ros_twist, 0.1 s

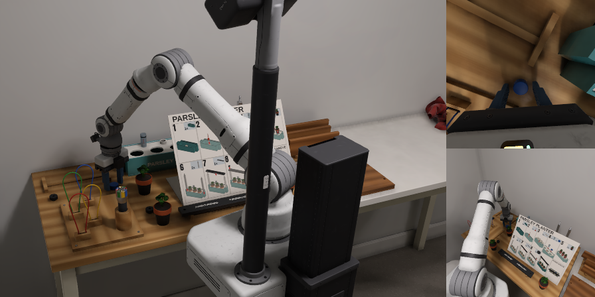R 633 218 18, 1 0 -100, 34 -94 0, 50. Base. Camera -875 784 984, 74 -50 -46, -55 -84 3

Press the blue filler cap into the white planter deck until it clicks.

twist: {linear: {x: 0.000, y: 0.000, z: 0.000}, angular: {x: 0.00, y: 0.00, z: 0.00}}
gripper: {position: 0.050}
cmd_vel: {linear: {x: 0.000, y: 0.000}, angular: {z: 0.00}}
